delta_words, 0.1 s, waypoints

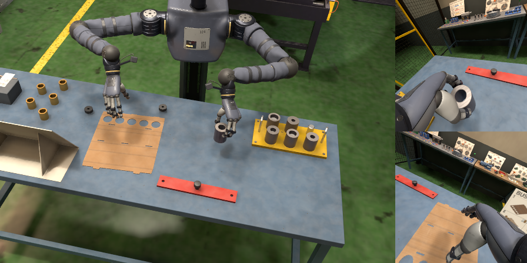R -254 1177 1266, 29 96 -5, -17 0 -98, 96, tips 15 -12 123, 21 106 124, 4 106 125, -13 107 122, -28 104 102. L 164 1213 1177, -29 94 -18, -55 0 84, 48, tips 15 -14 125, 24 -76 126, 6 -77 126, -10 -43 56, -22 -42 50. Base. Camera 1371, 4 72 69, 100 -5 0

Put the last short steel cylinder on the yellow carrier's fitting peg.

R up 1 away 1 tipaway 0t500500500i500500500m500500500r500500500l500500500 L right 72 up 3 away 24 tipaway 1 ccw 7 close 14t505457486i497523493m500523491r500500500l500500500 B500500500
